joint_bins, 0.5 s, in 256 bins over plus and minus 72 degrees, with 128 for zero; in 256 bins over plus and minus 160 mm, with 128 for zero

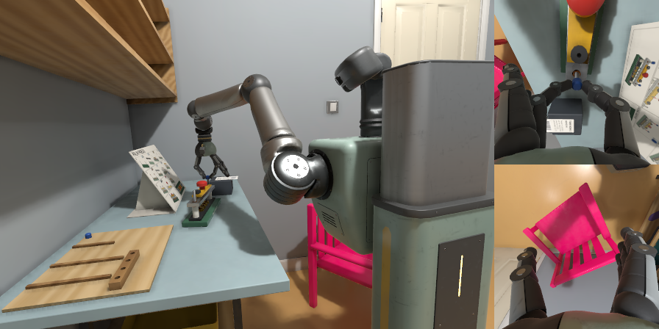R joints -18 141 18 97 -74 46 30, 485 -430 134, 0 0 -100, 0 100 0, 126, tips 0 -75 145, 23 74 147, 0 74 147, -23 74 147. L joints 140 -5 134 78 65 57 96, 583 384 135, -1 0 -100, 33 94 0, 12, tips 0 16 145, 23 -90 139, 0 -13 146, -23 -83 143. Torso joints 447. Base. Camera -491 492 338, 95 -26 -15, -27 -96 -6

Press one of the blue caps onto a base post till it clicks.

128 128 128 128 128 128 128 255 128 128 128 128 128 128 128 128 128 128 128 128 127 128 128 128 127 127 127 1 128 128 128 128 128 129 128 128 128 128 133 130 128 128 128 128
